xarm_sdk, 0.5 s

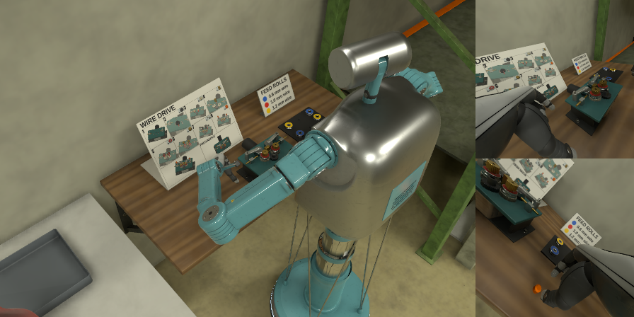R 307 -258 60, 0 0 -100, 100 -1 0, 17, tips 15 24 124, 15 69 125, 7 43 74. L 388 208 146, -20 -48 -85, -93 38 0, 54, tips 15 0 125, 15 -94 125, 6 -43 74. Base. Camera -483 970 1461, 50 -46 -73, -67 -74 0
right.set_servo_cartesian([306.7, -257.7, 60.2, -180.0, 0.0, 89.7])
right.set_gripper_position(150)
right.move_thumb(15.1, 24.4, 124.1)
right.move_index(15.5, 69.3, 125.0)
right.move_middle(6.7, 43.4, 74.3)
left.set_servo_cartesian([388.0, 208.3, 145.9, -180.0, -31.5, -112.3])
left.set_gripper_position(478)
left.move_thumb(14.8, 0.3, 124.5)
left.move_index(15.3, -94.3, 125.3)
left.move_middle(6.0, -43.0, 73.8)
base.move(0.0, 0.0, 0.0)

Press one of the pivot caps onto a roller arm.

right.set_servo_cartesian([306.9, -258.1, 60.3, -179.9, 0.0, 89.6])
right.move_thumb(15.0, 23.7, 124.1)
right.move_index(15.4, 69.3, 124.9)
left.set_servo_cartesian([367.7, 265.0, 150.7, -180.3, -42.3, -84.1])
left.set_gripper_position(482)
left.move_thumb(14.9, 0.3, 124.5)
left.move_index(15.4, -94.3, 125.3)
left.move_middle(6.0, -43.0, 73.9)
base.move(-0.1, 0.1, 0.0)
